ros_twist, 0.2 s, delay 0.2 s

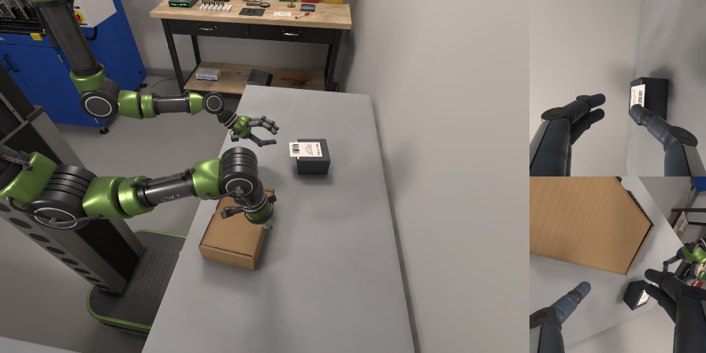R 606 -4 159, -6 61 -79, -49 67 56, 74, tips 0 -46 145, 12 45 147, -12 45 146. L 592 306 134, 98 -17 -5, -5 1 -100, 35, tips 0 27 145, 12 -25 147, -12 -25 146. Base. Camera 694 -420 753, -12 65 -75, 98 18 0

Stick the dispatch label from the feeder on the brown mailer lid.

right_twist: {linear: {x: 0.000, y: 0.000, z: 0.000}, angular: {x: 0.00, y: 0.00, z: 0.00}}
right_gripper: {position: 0.074}
right_thumb: {thumb_x: 0.000, thumb_y: 0.000, thumb_z: 0.000}
right_index: {index_x: 0.000, index_y: 0.000, index_z: 0.000}
right_middle: {middle_x: 0.000, middle_y: 0.000, middle_z: 0.000}
left_twist: {linear: {x: 0.057, y: 0.006, z: -0.105}, angular: {x: 0.00, y: 0.00, z: 0.00}}
left_gripper: {position: 0.035}
left_thumb: {thumb_x: 0.000, thumb_y: 0.000, thumb_z: 0.000}
left_index: {index_x: 0.000, index_y: 0.000, index_z: 0.000}
left_middle: {middle_x: 0.000, middle_y: 0.000, middle_z: 0.000}
cmd_vel: {linear: {x: 0.000, y: 0.000}, angular: {z: 0.00}}
